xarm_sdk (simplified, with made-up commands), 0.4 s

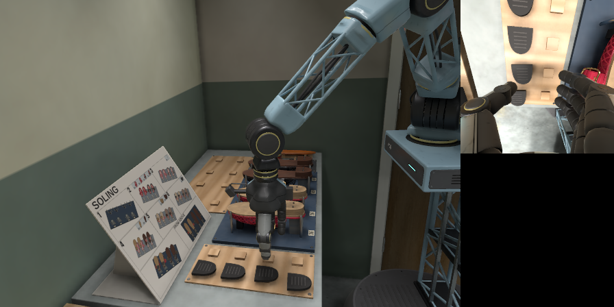R 604 368 89, -1 -4 -100, -12 -99 4, 79, tips 0 -52 175, 30 49 178, 0 50 178, -30 50 178. Camera 593 1146 604, 12 -94 -33, -99 -10 -6
arm.set_servo_cartesian([603.7, 368.1, 89.0, 177.9, 0.4, -6.8])
arm.set_gripper_position(441)
arm.move_thumb(0.0, -52.3, 175.4)
arm.move_index(30.3, 49.3, 178.1)
arm.move_middle(0.0, 50.0, 177.7)
arm.move_ring(-30.3, 49.8, 177.8)

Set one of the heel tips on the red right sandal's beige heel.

arm.set_servo_cartesian([611.8, 403.3, 57.7, 178.4, 0.0, -6.8])
arm.set_gripper_position(438)
arm.move_thumb(0.0, -51.8, 175.2)
arm.move_index(30.3, 49.1, 178.0)
arm.move_middle(0.0, 50.3, 177.8)
arm.move_ring(-30.3, 49.4, 177.8)
